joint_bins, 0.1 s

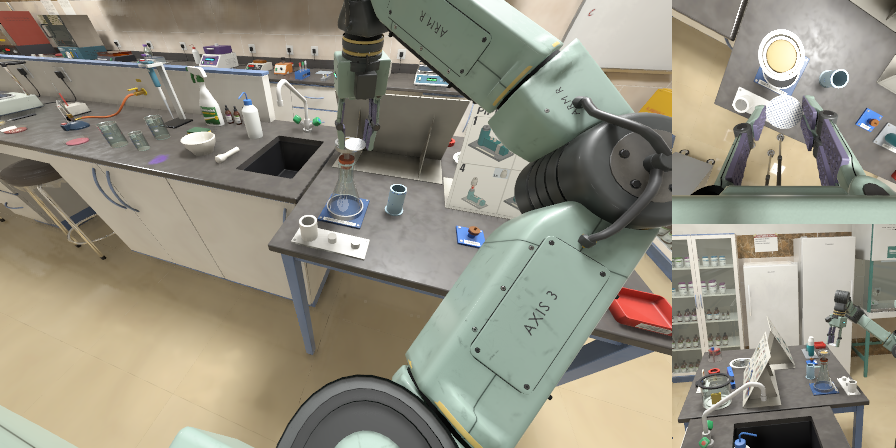R joints 37 121 -64 85 -65 107 34, 697 129 257, 17 5 -98, 44 -90 3, 45. Torso joints 612. Base. Camera 235 25 447, 70 22 -68, 30 -95 0

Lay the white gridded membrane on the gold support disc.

115 128 120 111 126 134 122 83 128 128 128 128
